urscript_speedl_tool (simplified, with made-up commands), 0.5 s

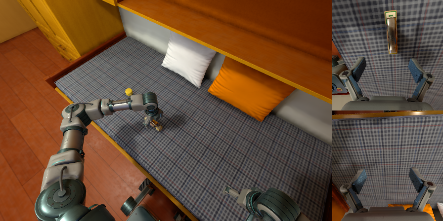R 272 634 -40, 0 100 -1, -78 0 63, 96. L -75 750 355, 1 100 0, 73 0 69, 95. Base. Head 39 60. Camera 1036, 0 87 50, 100 0 0

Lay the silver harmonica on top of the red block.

right: speedl(in_tool([0.000, 0.000, 0.000, 0.00, 0.00, 0.00]), a=5)
right: rq_move(0)
left: speedl(in_tool([0.116, -0.106, -0.064, -0.01, 0.00, 0.00]), a=5)
left: rq_move(1)
set_base([0.000, 0.000, 0.000])
set_head([0.00, 0.00])
